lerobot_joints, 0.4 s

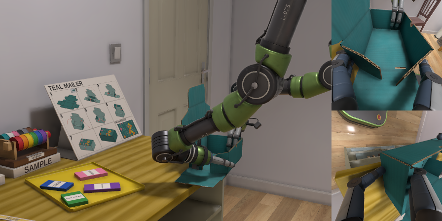R joints -2 0 83 -5 -78 -101, 449 -138 23, -9 56 -82, -23 79 57, 6, tips 0 -10 141, 12 12 144, -12 12 145. L joints 10 10 49 51 -111 -29, 431 71 39, 20 -89 -42, -98 -21 -2, 126, tips 0 81 142, 12 -79 143, -12 -79 144. Torso joints 801. Base. Camera -248 1217 478, 59 -78 -20, -80 -60 1
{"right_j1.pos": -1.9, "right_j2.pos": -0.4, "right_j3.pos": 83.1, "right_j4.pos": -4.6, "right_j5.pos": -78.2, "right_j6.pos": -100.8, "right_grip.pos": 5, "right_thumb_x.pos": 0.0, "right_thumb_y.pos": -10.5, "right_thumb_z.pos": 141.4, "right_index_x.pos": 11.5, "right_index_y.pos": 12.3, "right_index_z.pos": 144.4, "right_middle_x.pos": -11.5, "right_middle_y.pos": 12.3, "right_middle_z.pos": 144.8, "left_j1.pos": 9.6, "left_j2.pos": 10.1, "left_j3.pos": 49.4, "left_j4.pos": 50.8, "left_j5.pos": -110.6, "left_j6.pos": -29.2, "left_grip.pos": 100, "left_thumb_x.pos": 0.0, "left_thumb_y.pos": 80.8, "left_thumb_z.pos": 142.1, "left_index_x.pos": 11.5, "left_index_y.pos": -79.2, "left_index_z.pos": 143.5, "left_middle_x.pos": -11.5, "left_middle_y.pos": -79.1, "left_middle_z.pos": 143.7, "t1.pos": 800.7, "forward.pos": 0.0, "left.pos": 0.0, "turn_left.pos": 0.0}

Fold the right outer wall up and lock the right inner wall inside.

{"right_j1.pos": -1.4, "right_j2.pos": -0.4, "right_j3.pos": 83.6, "right_j4.pos": -3.6, "right_j5.pos": -78.8, "right_j6.pos": -101.5, "right_grip.pos": 6, "right_thumb_x.pos": 0.0, "right_thumb_y.pos": -12.5, "right_thumb_z.pos": 141.5, "right_index_x.pos": 11.5, "right_index_y.pos": 13.9, "right_index_z.pos": 144.6, "right_middle_x.pos": -11.5, "right_middle_y.pos": 13.8, "right_middle_z.pos": 145.0, "left_j1.pos": 9.4, "left_j2.pos": 10.1, "left_j3.pos": 49.2, "left_j4.pos": 50.9, "left_j5.pos": -110.3, "left_j6.pos": -29.3, "left_grip.pos": 100, "left_thumb_x.pos": 0.0, "left_thumb_y.pos": 78.6, "left_thumb_z.pos": 143.7, "left_index_x.pos": 11.5, "left_index_y.pos": -76.0, "left_index_z.pos": 145.5, "left_middle_x.pos": -11.5, "left_middle_y.pos": -79.3, "left_middle_z.pos": 143.7, "t1.pos": 801.2, "forward.pos": -0.1, "left.pos": 0.0, "turn_left.pos": 0.0}
